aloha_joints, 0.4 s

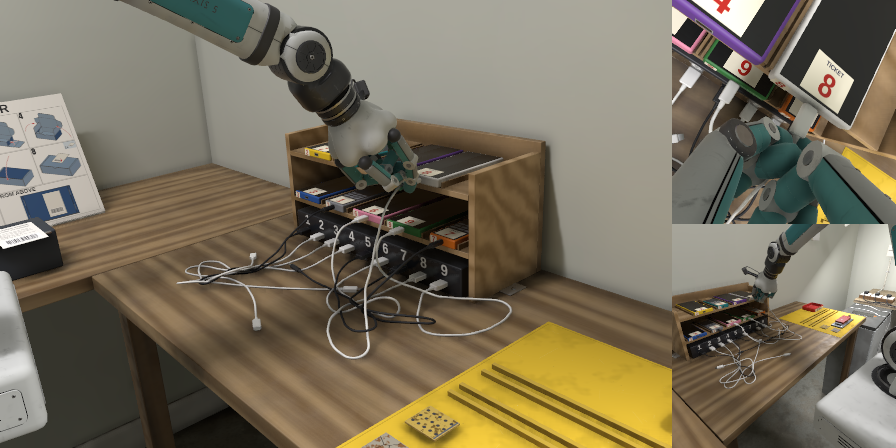R joints 2 13 107 2 24 94, 696 -20 174, 58 -1 -81, -11 -99 -7, 4, tips 0 -4 142, -21 7 90, 6 10 147, 13 3 115, 8 -7 116. Torso joints 549. Base. Camera 165 -794 459, 45 83 -34, 86 -50 -7
[0.038, 0.231, 1.866, 0.029, 0.419, 1.642, 0.02, 0.000, -0.004, 0.142, -0.021, 0.007, 0.090, 0.006, 0.010, 0.147, 0.013, 0.003, 0.115, 0.008, -0.007, 0.116, 0.549, 0.000, 0.000, 0.000]

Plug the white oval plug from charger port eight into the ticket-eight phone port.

[0.039, 0.231, 1.867, 0.033, 0.418, 1.637, 0.06, 0.000, -0.010, 0.144, -0.020, 0.007, 0.093, 0.009, 0.013, 0.147, 0.012, -0.002, 0.111, 0.010, -0.003, 0.111, 0.549, 0.000, 0.000, 0.000]
